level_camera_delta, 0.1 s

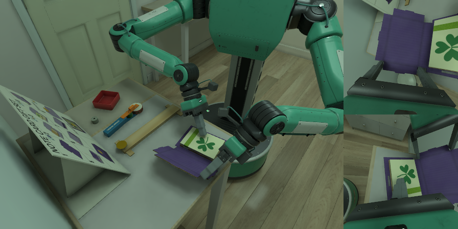R 80 563 505, 25 77 -59, -50 -41 -76, 0. L 87 543 343, -65 71 -25, 43 62 65, 97. Base. Camera 598, -3 68 73, 100 5 0

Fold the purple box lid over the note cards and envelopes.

R500511500502500500501 L505493505489500508495 B500500500
